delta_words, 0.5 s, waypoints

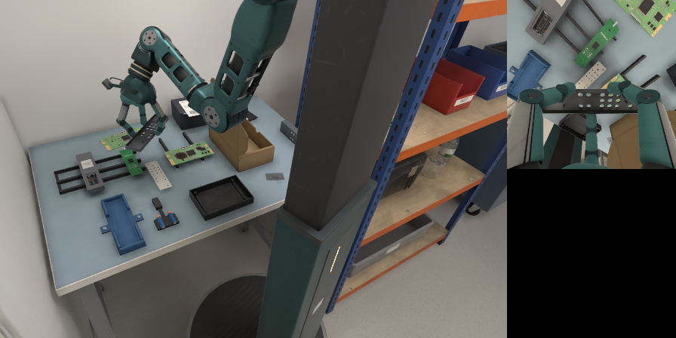R -276 570 847, 0 100 0, 70 -1 71, 60, tips 0 -37 152, 32 18 152, -35 20 153. Base. Camera 1555, 5 64 77, 100 -7 0

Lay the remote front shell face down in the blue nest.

R left 33 down 81 near 165 ccw 31 close 15t500503500i497498499m508496498 B500500500
